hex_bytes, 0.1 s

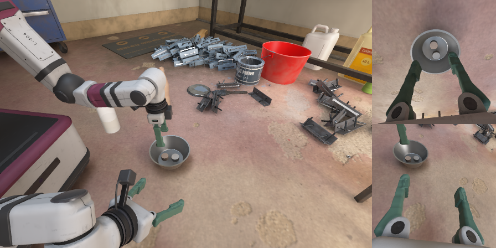R -67 420 216, 41 57 71, 87 0 -50, 100. L -87 451 455, 5 100 -1, 8 0 100, 62. Camera 586, 0 66 75, 100 0 0

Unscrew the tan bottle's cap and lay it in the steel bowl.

8008008008008008000097FB7FC7737F67C0800343
